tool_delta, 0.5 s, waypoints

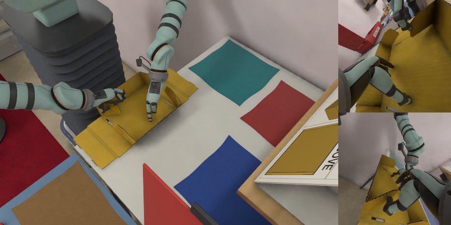R -189 728 552, 26 96 15, 85 -29 45, 27, tips 13 12 91, 13 67 91, 5 37 63. L -64 769 567, 0 100 -1, 17 1 99, 58, tips 13 10 102, 13 -86 104, 5 -37 63. Base. Camera 780, -1 81 58, 100 1 0

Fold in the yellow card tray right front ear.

R531511515503507475499t500500500i500499500m500500500 L500502508499500500485t500496501i502512502m500500500 B500500500
